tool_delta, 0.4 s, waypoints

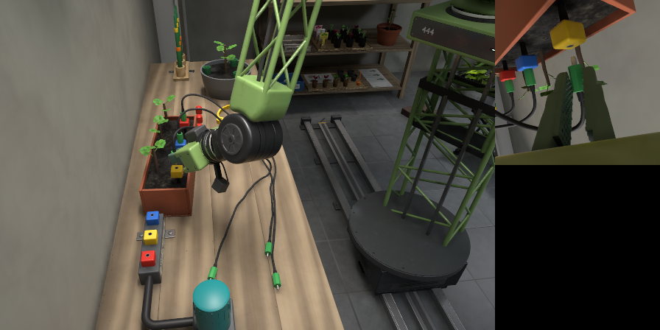R -161 499 681, -69 54 49, -58 0 -81, 13. Base. Camera 646, 0 61 79, 100 0 0

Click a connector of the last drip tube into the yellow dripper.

R512500508500500500487 B500500500
